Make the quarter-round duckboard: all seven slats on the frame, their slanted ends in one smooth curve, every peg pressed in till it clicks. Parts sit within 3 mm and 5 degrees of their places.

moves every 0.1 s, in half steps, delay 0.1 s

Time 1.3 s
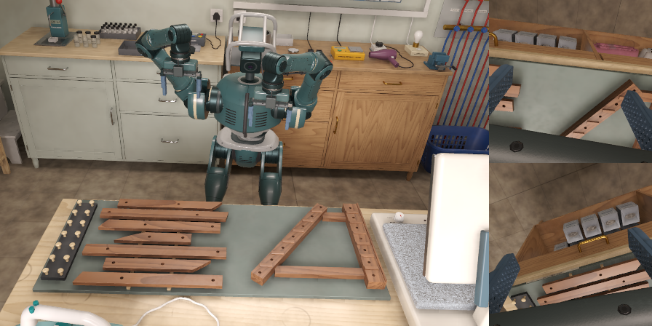C533 R455662599500600500600500491110e416636657 L532669564500600501600500492110e575635621

hold
R500496500 L500496500
R500488500e500488500 L500486500e500488500
R500474500e500472500 L500474500e500472500
R500462500e500460500 L500462500e500460500
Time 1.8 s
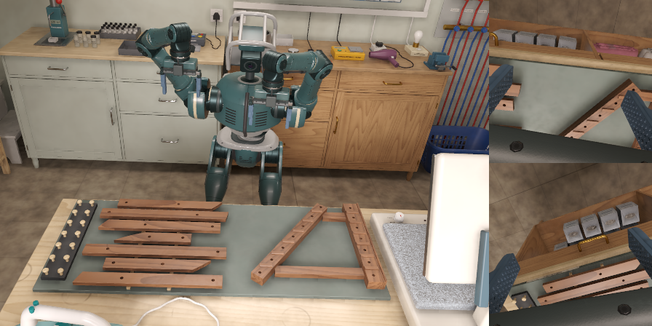C533 R455660599500600501600500491110e416635657 L532667564500600501600500492110e575635621

R500452500e501456498 L500454500e498458499
R500446500e504454498 L500446500e496458499
R500452500e503456500 L500452500e497458500
R502458501e500458500 L500458500e500458500
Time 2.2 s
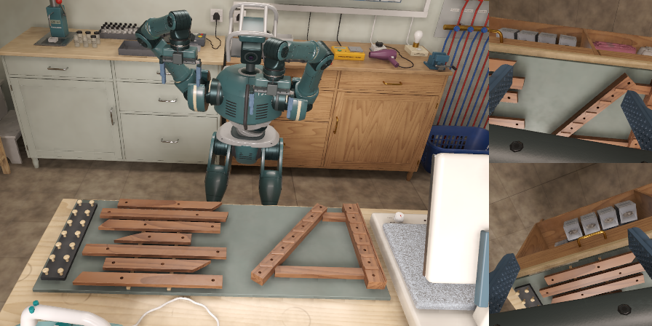C533 R455650599500600500600500491110e417626657 L532657564500600500600500492110e575626621

R500460500e498458499 L500460500e500458500
R500458500e500458500 L500458500e500458500
R500458500e500458500 L500456500e500458500
R500458500e500458500 L500456500e500458500
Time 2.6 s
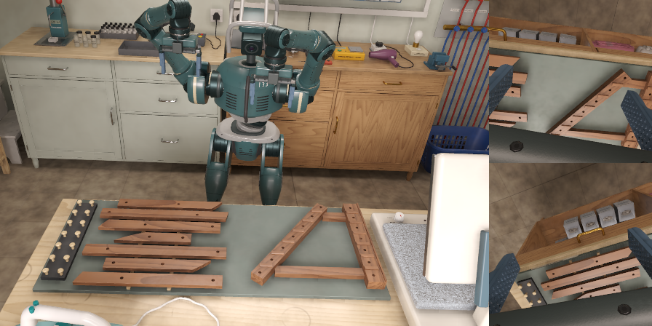C533 R455641599500600500600500491110e417617657 L532648564500600501600500492110e575617621

R500458500e500458500 L500460500e500458500
R500460500e500458500 L500462500e500458500
R500460500e500458500 L500460500e500458500
R500458500e500458500 L500456500e500458500
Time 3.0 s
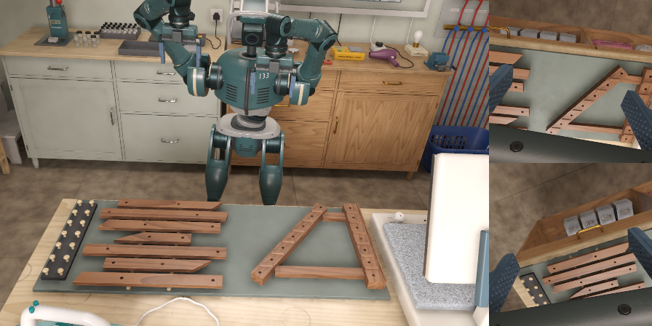C533 R455632599500600500600500491110e417608657 L532639564500600501600500492110e575608621

R500460500e500458500 L500458500e500458500
R500462500e497460500 L500462500e503458500
R500468500e494460501 L500470500e504458501
R500480500e496472502 L500480500e504468501
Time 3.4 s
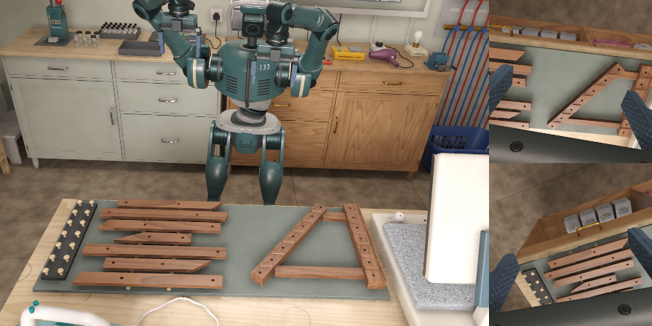C533 R455624599500600500600500491110e417599657 L532630564500600500600500492110e575599621

hold
hold
hold
hold
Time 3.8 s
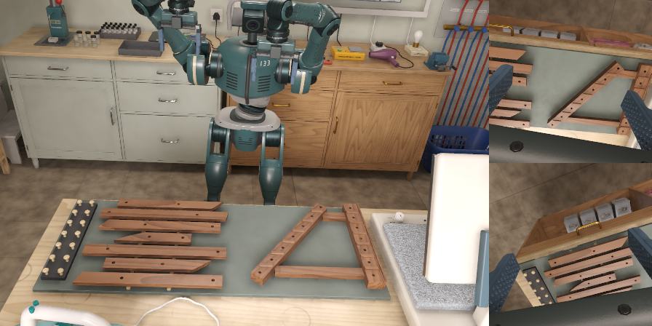C533 R455622599500600500600500491110e416596657 L532629564500600501600500492110e575595621

L503500510
L506500518e525496507
L514498534e547498509
L520500546e557500512
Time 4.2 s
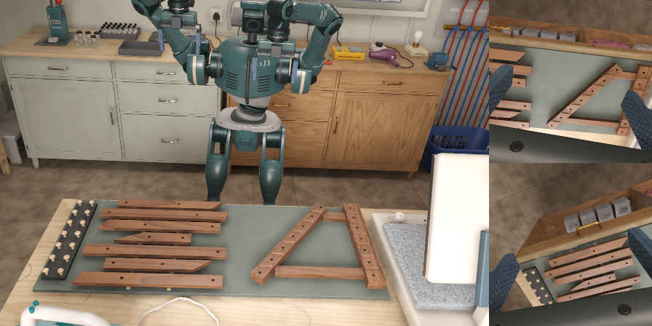C533 R455622599500600500600500492110e416596657 L533629567500600500600500492110e578595622

L521498547e552498518
L516498541500500500500
L510498529
L506500518500500500500
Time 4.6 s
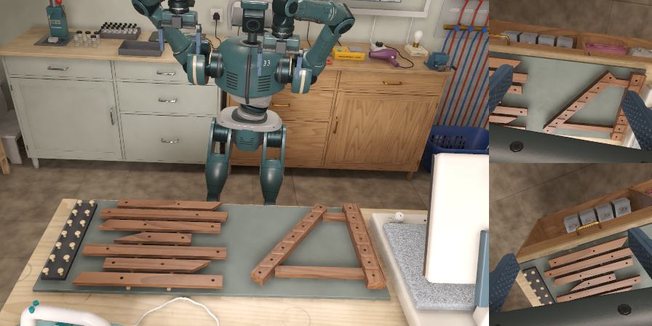C533 R455622599500600500600500491110e416596657 L537629576500600500600500492110e588594625

L504500508
L502500504
hold
hold
hold
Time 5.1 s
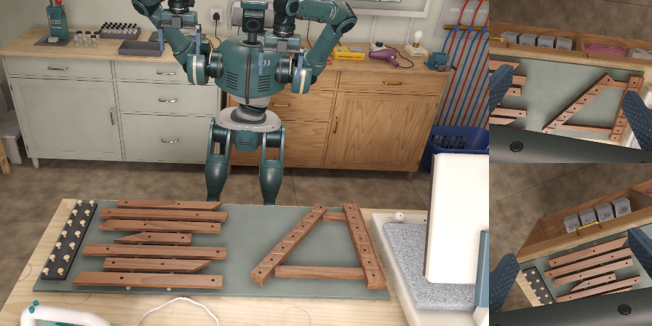C533 R455622599500600500600500491110e416596657 L537629578500600500600500492110e590593627

B501500503
B505501511
B511502523
B517502536
B523503547
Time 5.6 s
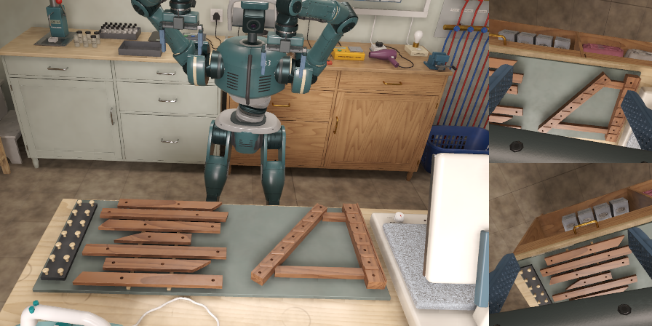C533 R457622595500600500600500495110e417596652 L541629577500600500600500495110e592593627

B528505557
B531506566
B533506572
B535506576
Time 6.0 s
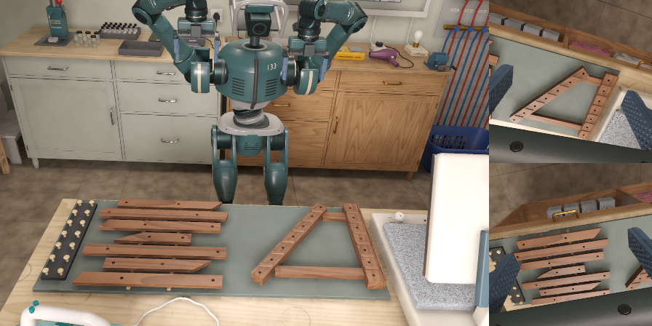C533 R474622575500600500599500511110e424596625 L559629570500600500599500511110e601593629

B537507579
B538507579
B537507577
B534507574
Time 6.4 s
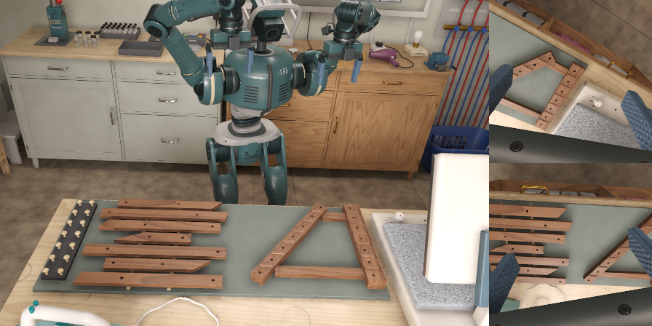C533 R502622553500600500594500533110e442596590 L586629567500600500594500533110e614594634

B531506568
B528505560
B524504550
B519503540
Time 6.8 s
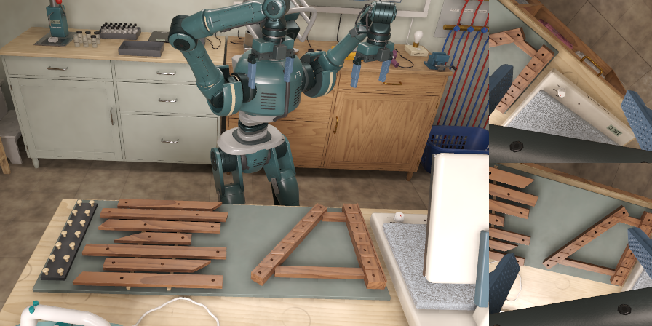C533 R531622539499600500586500552110e465596563 L610629570500600500585500552110e624594641

B513502528
B507501516
hold
hold
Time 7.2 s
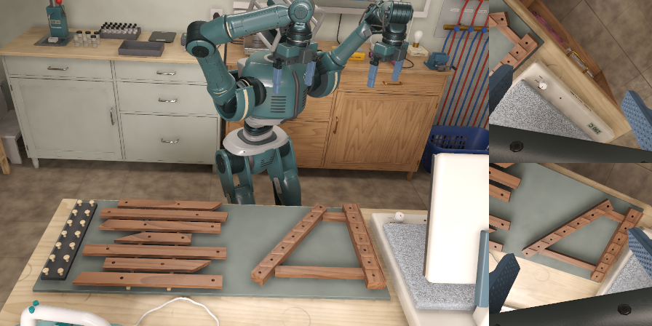C533 R544622535499600500581500559110e476596553 L620629573500600500580500559110e628594645

hold
hold
hold
hold
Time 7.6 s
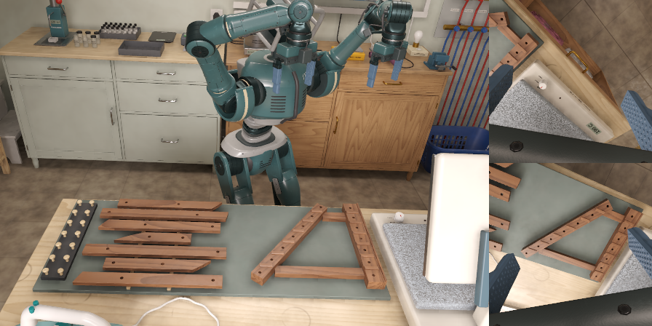C533 R544622535500600500581500559110e476596553 L620629573500600500580500559110e627593645

R503502502501502498500
R509504505505502494500
R517506508509504489500
R523508510511508486500
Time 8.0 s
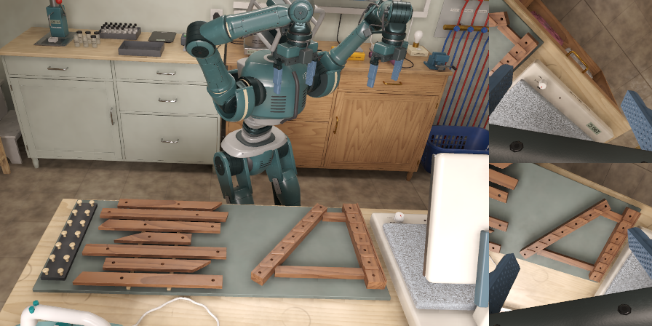C533 R545622535501600502581498559110e476596553 L620629573500600500580500559110e627593645

R529510515515512481500
R536510519519514476500
R541506525527518473500e486524476
R545502530534522470500e484530472
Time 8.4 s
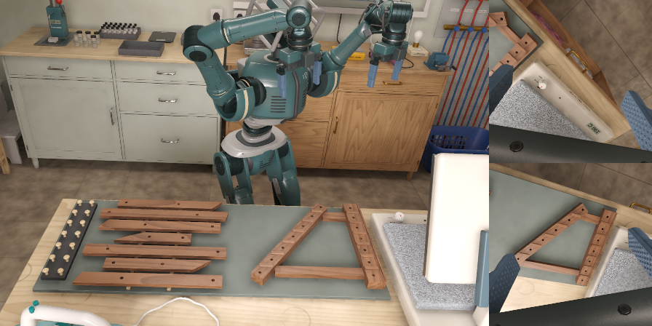C533 R551624538515598511584481551110e474598550 L620629573500600500580500559110e627593645

R548494536539526470500e481532472
R549484538546530468500e478534473
R549472538553534468500e475538473
R546460536563536468500e474542472
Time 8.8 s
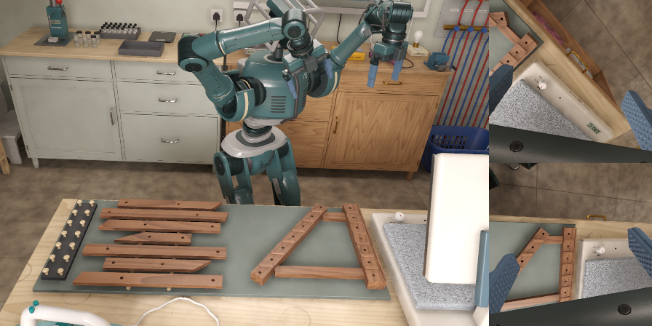C533 R561623545540586532584451525110e470605544 L620629573500600500580500559110e627594645

R541448532572536470500e471546472
R533434523581538475500e470550474
R524422511590540477500e467554477
R514412496599538481500e465558480
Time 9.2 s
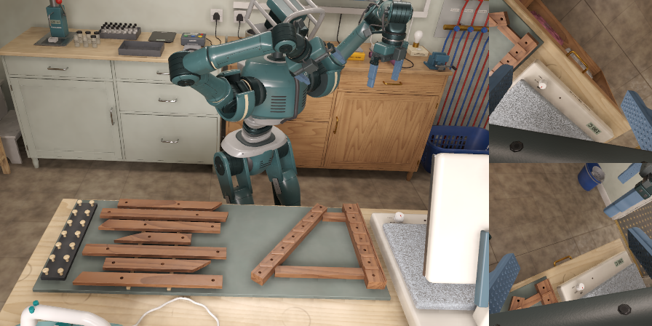C533 R570612552567552553571435472110e465614539 L620629573500600500580500559110e628593645

R502406478608536483500e464560484
R491406457615532486500e462562487
R477412436621526489500e459562493
R466424414627522491500e458564498
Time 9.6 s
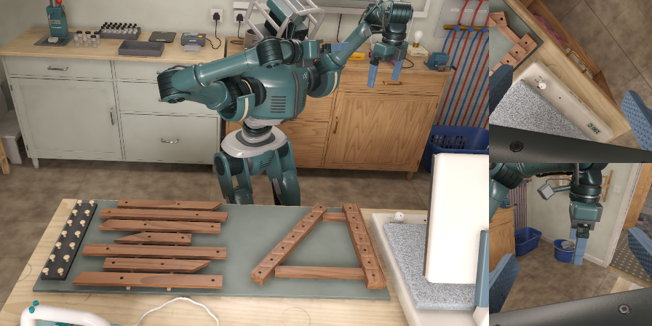C533 R571593548586500551549473417110e457626535 L620629573500600500580500559110e627594645

R455442396633518490500e459566503
R445464383634514489500e456564511
R434488374635510487500e455562518
R428516372638506484500
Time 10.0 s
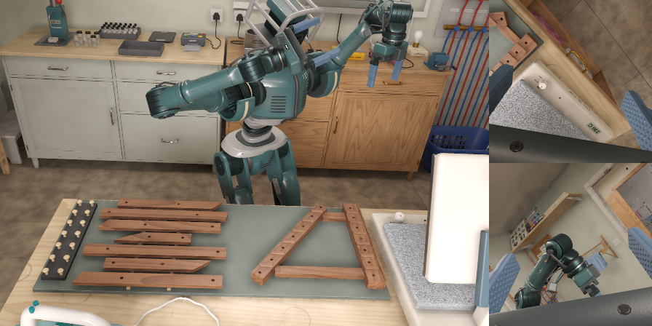C533 R561581527589458516538553424110e448640536 L620629573500600500580500559110e628593645

R424544374637506481500
R420574378637506478500
R415602385636508473500
R408628394636514470500
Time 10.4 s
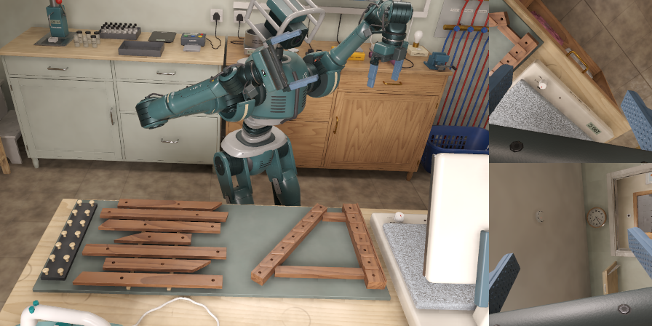C533 R545589500582456464547588500110e439652542 L620629573500600500580500559110e627594645

R399654408636520467500
R391674424633528465500e459534559
R379688440629538462500e461524566
R367694459624548463500e463516570
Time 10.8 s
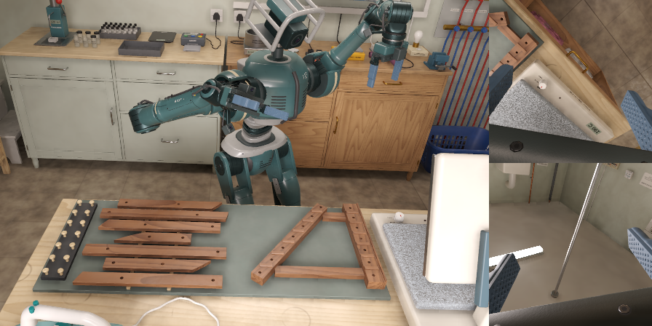C533 R524621481567494426570539560110e430662554 L620629573500600500580500559110e628593645

R355694480619556462500e468510569
R348686502611564463500e470500573
R343674524601570465500e475496570
R342656546592576471500e479484568
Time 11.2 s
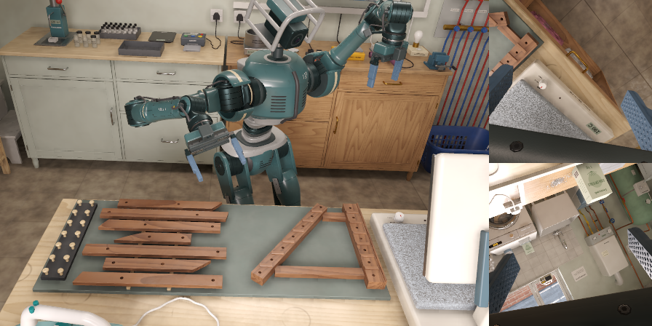C533 R493661476541548423591470529110e423664569 L620629573500600500580500559110e628593645

R347634565583578476500e482478568
R357610578573578479500e486472566
R368590590565576482500e490470558
R383568593558572487500e495466555
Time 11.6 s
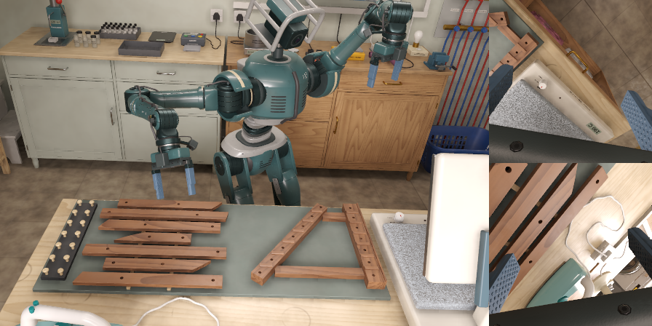C533 R461690490516584448577456454110e419660585 L620629573500600500580500559110e628593645

R398548593550568491500e498462547
R412532589542562495500
R426520581537556499500
R437510573531548499500
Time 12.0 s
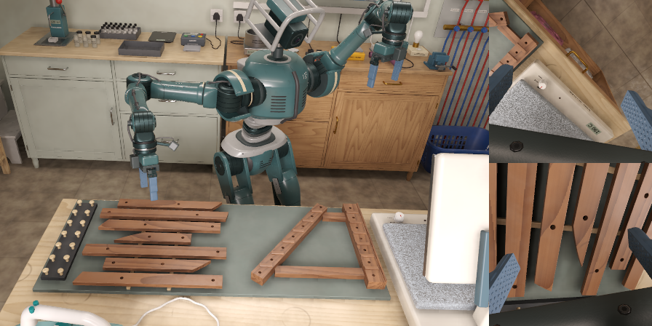C533 R438701509504597477539477411110e418653595 L620629573500600500580500559110e628593645

R452504561526540500500
R463500550520532501500
R473500540514526501500
R482498526510516500500
